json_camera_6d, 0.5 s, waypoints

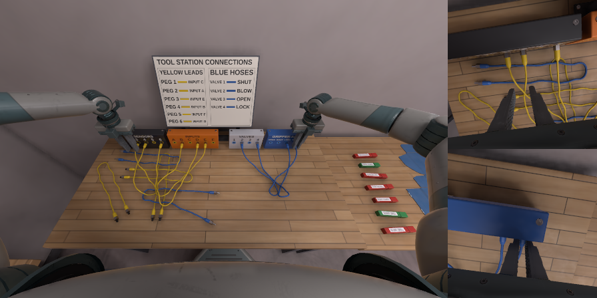R 380 -17 819, 0 63 78, 100 0 0, 12. L -436 -2 739, 0 61 79, 100 0 0, 30. Base. Head 0 52. Camera 700, 0 -61 -79
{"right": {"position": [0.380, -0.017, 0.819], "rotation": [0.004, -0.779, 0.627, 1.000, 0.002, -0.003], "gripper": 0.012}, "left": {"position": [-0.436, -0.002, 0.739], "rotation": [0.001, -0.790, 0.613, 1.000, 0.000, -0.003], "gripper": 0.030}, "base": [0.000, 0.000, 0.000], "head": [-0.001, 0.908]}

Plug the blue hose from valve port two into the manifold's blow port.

{"right": {"position": [0.379, -0.018, 0.819], "rotation": [0.004, -0.784, 0.621, 1.000, 0.002, -0.004], "gripper": 0.029}, "left": {"position": [-0.437, -0.002, 0.739], "rotation": [0.001, -0.791, 0.612, 1.000, -0.001, -0.003], "gripper": 0.030}, "base": [0.000, 0.000, 0.000], "head": [-0.002, 0.908]}
